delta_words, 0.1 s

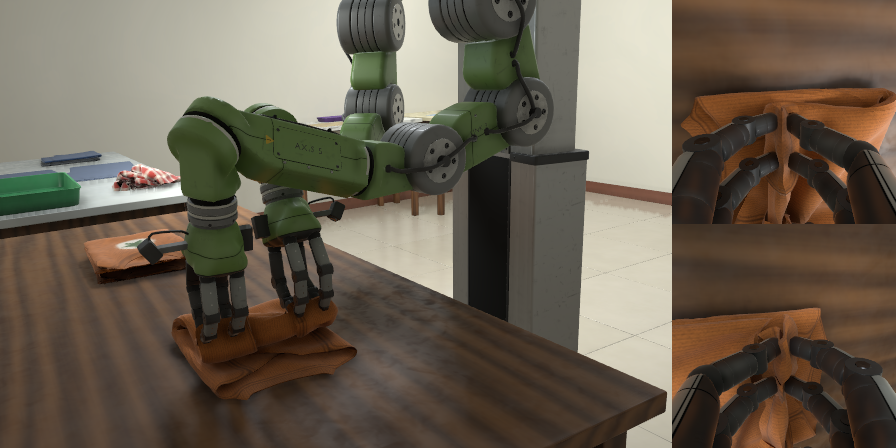R -54 313 817, 19 93 -33, 46 -38 -80, 2, tips 18 -8 146, 18 11 147, -18 5 147, -18 -12 146. L -171 314 755, -9 98 15, -45 -18 88, 3, tips 18 7 147, 18 -12 146, -18 -10 147, -18 10 147. Base. Camera 1156, -1 24 97, 100 5 0

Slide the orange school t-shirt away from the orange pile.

R down 6 near 2 tipaway 0 close 2t500516492i500476487m500476487r500523489 L right 2 down 5 near 1 tipaway 0 close 3t500483491i500524488m500526487r500476487 B500500500
